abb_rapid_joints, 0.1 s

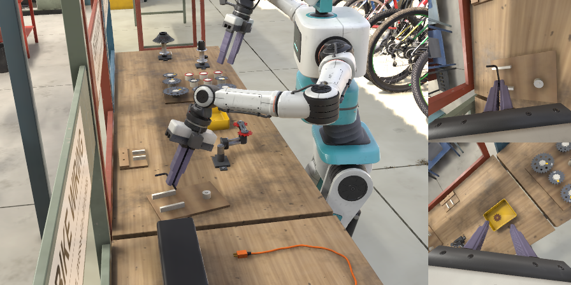R joints 119 49 -90 129 -80 86 -64, 387 -144 238, 33 9 -94, -51 -82 -26, 60. L joints 76 76 -79 100 -113 70 -39, 528 474 76, 40 15 -90, -83 -36 -43, 4. Torso joints 377. Base. Camera 346 1775 799, 4 -91 -42, -100 -4 -2
T_ROB_R: MoveAbsJ [118.9,48.6,-89.9,129.4,-79.8,86.4,-64.4], vmax, fine, tool0;
T_ROB_R: g_MoveTo 60.2;
T_ROB_L: MoveAbsJ [75.7,76.1,-78.9,100.1,-112.6,70.2,-39.1], vmax, fine, tool0;
T_ROB_L: g_MoveTo 4.1;
Set_torso [377.1];
Set_base [0.0,0.0,0.0];

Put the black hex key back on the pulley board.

T_ROB_R: MoveAbsJ [118.9,48.7,-89.9,129.5,-79.8,86.4,-64.4], vmax, fine, tool0;
T_ROB_L: MoveAbsJ [73.2,75.6,-80.1,98.4,-116.6,67.8,-37.0], vmax, fine, tool0;
T_ROB_L: g_MoveTo 0.0;
